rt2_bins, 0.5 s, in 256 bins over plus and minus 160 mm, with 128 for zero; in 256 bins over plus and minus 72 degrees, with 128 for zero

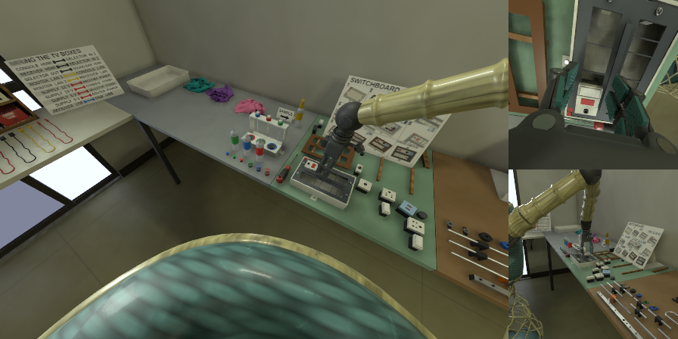R 641 -116 75, 0 0 -100, -94 33 0, 56. Base. Camera 123 24 602, 60 20 -77, 31 -95 0

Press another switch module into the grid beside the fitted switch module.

0 106 81 130 128 128 46 128 128 128 128
